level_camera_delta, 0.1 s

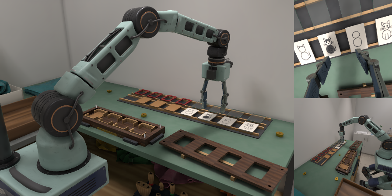R 264 428 1033, 0 100 1, 79 1 -61, 70. Base. Camera 512, -1 35 94, 100 3 0

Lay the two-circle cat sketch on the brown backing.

R546507493500500499500
